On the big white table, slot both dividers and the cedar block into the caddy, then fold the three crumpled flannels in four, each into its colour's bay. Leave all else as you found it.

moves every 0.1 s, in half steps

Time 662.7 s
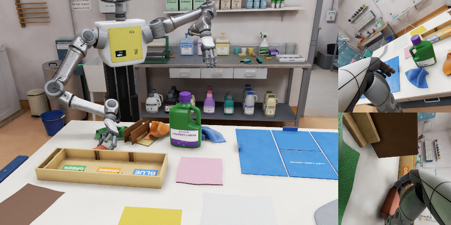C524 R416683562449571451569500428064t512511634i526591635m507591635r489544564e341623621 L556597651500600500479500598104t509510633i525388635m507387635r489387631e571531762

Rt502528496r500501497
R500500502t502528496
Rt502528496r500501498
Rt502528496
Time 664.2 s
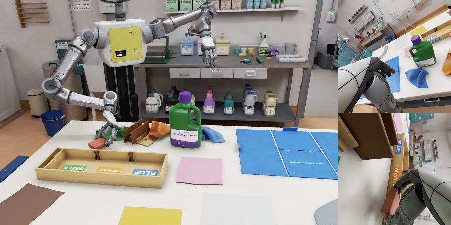C524 R416670562449571451569500428064t512511634i526591635m507591635r489546560e339618619 L556597651500600500479500598104t509510633i525388635m507387635r489387631e571531762

R498406500t502528496e496464474
R500408502t502528496e498466476
R498424502t502528496e501472480
R498444502t502528496e503478483
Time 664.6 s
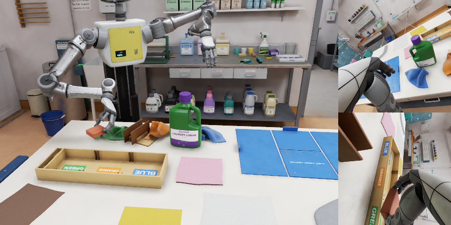C524 R416652562449571451569500428064t512511634i526591635m507591635r489546560e337611614 L556597651500600500479500598104t509510633i525388635m507387635r489387631e571531762

R498468500t502528496
R498484500t502528496
Rt502528496
Rt502528496
Rt502528496
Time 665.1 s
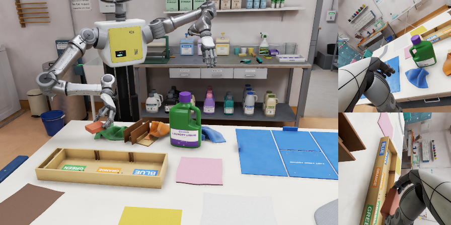C524 R416648562449571451569500428064t512511634i526591635m507591635r489546560e337609613 L556597651500600500479500598104t509510633i525388635m507387635r489387631e571531762

R496498499500502498500t502528496
R489498496501504494500t502528496
R478496489504506485500t502528496
R467494483506510477500t502528496
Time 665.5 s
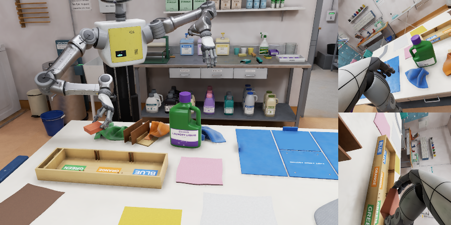C524 R414648560452575454566497425064t512511634i526591635m507591635r489546560e334609614 L556597651500600500479500598104t509510633i525388635m507387635r489387631e571531762

R458494477510514472500t502528496
R455496473511516468500t502528496
R453496471511516466500t502528496
R453494473509516466500t502528496
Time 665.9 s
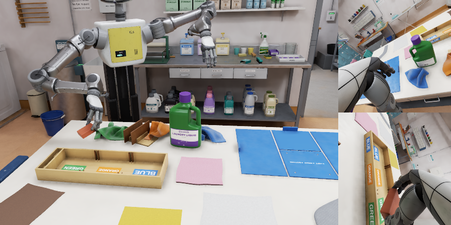C524 R405648555467588465556489418064t512511634i526591635m507591635r489546560e324606619 L556597651500600500479500598104t509510633i525388635m507387635r489387631e571531762

R453494473509516468500t503528496
R451494474509516468500t503528496e456478526
R451496474511516466500t503528496
R451496474511516466500t503528496
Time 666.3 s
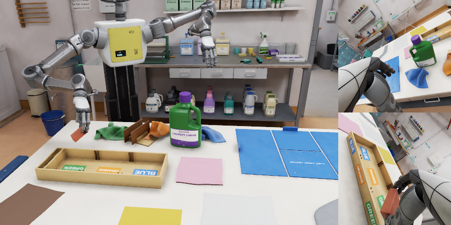C524 R396647549485596475543483411064t512511634i526591635m507591635r489546560e315602625 L556597651500600500479500598104t509510633i525388635m507387635r489387631e571531762

R451496474511516466500t503528496
R451494474509516466500t503528496
R453496473509516466500t503528496
R453496473509516468500t503528496
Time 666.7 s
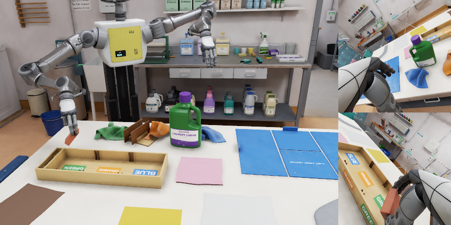C524 R387647543507598483528482406064t512511634i526591635m507591635r489546560e307599631 L556597651500600500479500598104t509510633i525388635m507387635r489387631e571531762

R451498474509516468500t503528496
R451498476509518468500t503528496i498486499
R453498475511518466500t503528496
R453498475511516466500t503528496e484490515
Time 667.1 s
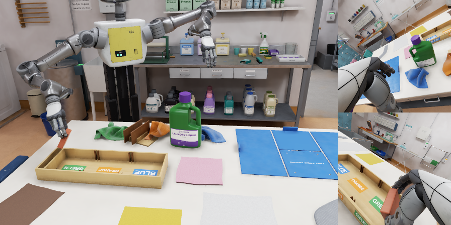C524 R379647538528595489512485402064t512511634i526591635m507591635r489546560e303598636 L556597651500600500479500598104t509510633i525388635m507387635r489387631e571531762

R451498476509516468500t503528496
R451498476509516468500t503528496
R453498475509516466500t503528496
R453498475509518466500t503528496
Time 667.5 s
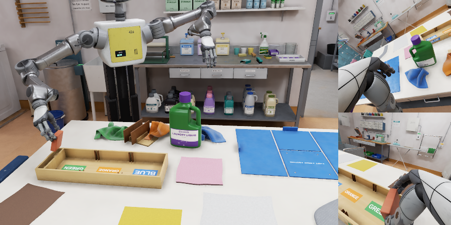C524 R370647532549586490498490400064t512511634i526591635m507591635r489546560e300596638 L556597651500600500479500598104t509510633i525388635m507387635r489387631e571531762

R454500477509518468500t503528496
R456502477509516470500t503528496
R462510480508512474500t503528496
R473520486507510481500t503528496m499486497
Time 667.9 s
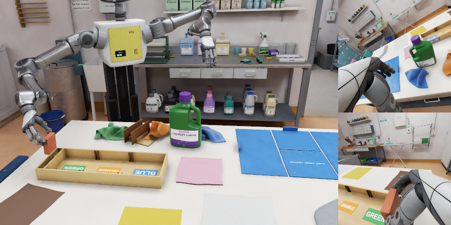C524 R362648527565575490486498401064t512511634i526591635m507591635r489546560e299594639 L556597651500600500479500598104t509510633i525388635m507387635r489387631e571531762

R485526492504506489500t503528496
R494524499501504496500t503528496
R498514502t503528496
R499506504t503528496
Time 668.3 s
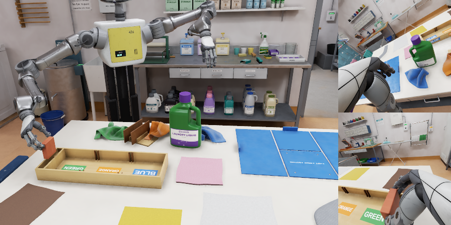C524 R360652526567573489484500401064t512510634i525591635m506591635r489546560e300597639 L556597651500600500479500598104t509510633i525388635m507387635r489387631e571531762

Rt503528496
Rt503528496
Rt502528496
Rt502528496
Rt502528496
R503496504t502528496
Rt502528496
Rt502528496
